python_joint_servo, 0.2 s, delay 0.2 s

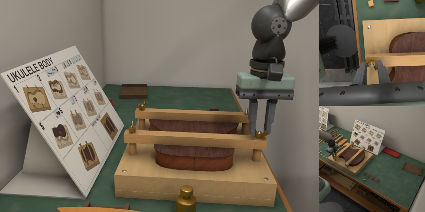R joints -7 3 4 132 0 46 99, 373 63 134, 0 0 -100, 100 4 0, 22. Torso joints 506. Base. Camera 543 750 398, 7 -95 -31, -100 -8 1
arm.servo_j([-0.127, 0.053, 0.061, 2.299, -0.003, 0.794, 1.719])
arm.gripper.move(0.022)
torso.move(0.506)
base.move(0.000, 0.000, 0.000)

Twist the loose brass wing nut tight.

arm.servo_j([-0.154, 0.055, 0.033, 2.297, 0.003, 0.794, 2.390])
arm.gripper.move(0.021)
